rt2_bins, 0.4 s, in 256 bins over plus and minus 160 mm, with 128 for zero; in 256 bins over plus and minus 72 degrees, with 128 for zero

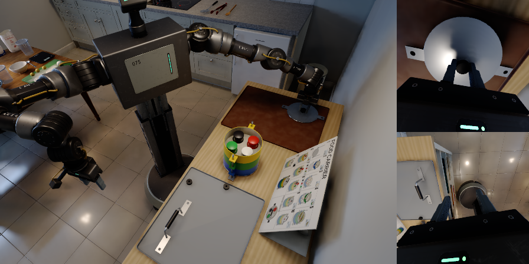R 404 -395 292, 0 0 -100, -76 -66 0, 60. L 387 775 27, 0 0 -100, 88 48 0, 29. Base. Camera 978 -227 1013, -60 29 -75, 50 86 -7

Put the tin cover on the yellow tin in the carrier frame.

0 128 128 128 128 128 128 115 145 102 164 128 128 118 254 128 128 128
